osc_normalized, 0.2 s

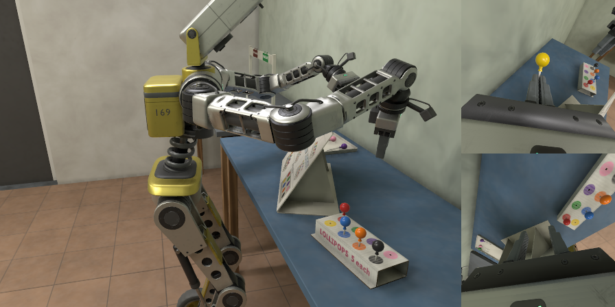R 522 -284 253, 6 28 -96, -49 -83 -27, 42. L 588 43 301, 52 -69 -50, -81 -58 -3, 2. Base. Camera 98 -1196 610, 3 93 -36, 100 -4 -2

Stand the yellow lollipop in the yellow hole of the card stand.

[0.103, 0.281, 0.159, 0.163, 0.129, -0.111, 0.24, -0.104, -0.299, -0.002, -0.017, -0.063, -0.125, 0.99, 0.000, 0.000, 0.000]
